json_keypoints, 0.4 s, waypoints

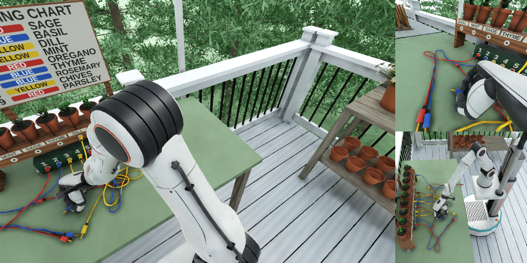R 539 355 6, -16 41 -90, 93 37 0, 0, tips 25 50 154, 26 79 157, 9 62 95, -14 59 85, -31 57 77. Base. Head -33 44. Camera 11 113 721, 61 -39 -69, -54 -84 0
{"arm": {"points": [558.2, 306.2, 114.0, 529.3, 351.4, 6.1, 547.8, 358.8, 6.1], "thumb": [24.8, 50.5, 154.1], "index": [26.4, 79.4, 156.6], "middle": [9.3, 62.3, 95.1], "ring": [-14.4, 58.6, 84.8], "little": [-30.5, 57.5, 77.0]}, "base": [0.0, 0.0, 0.000], "head": [-0.571, 0.766]}

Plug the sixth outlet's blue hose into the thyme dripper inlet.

{"arm": {"points": [558.6, 306.1, 133.8, 528.9, 352.0, 26.5, 548.2, 358.2, 25.7], "thumb": [25.7, 61.7, 150.1], "index": [27.7, 68.8, 151.1], "middle": [9.3, 63.8, 89.7], "ring": [-14.2, 59.7, 80.4], "little": [-30.8, 59.1, 73.3]}, "base": [-0.1, 0.1, 0.000]}
